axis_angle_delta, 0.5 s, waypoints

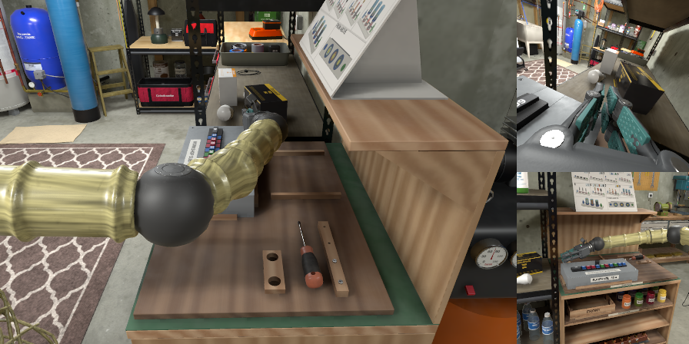R 928 152 118, 16 96 -23, 99 -17 -1, 8. Camera 472 -844 558, 38 77 -50, 90 -44 1

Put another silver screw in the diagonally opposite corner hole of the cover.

position: 0.0 0.0 -0.8; gripper: 0.0
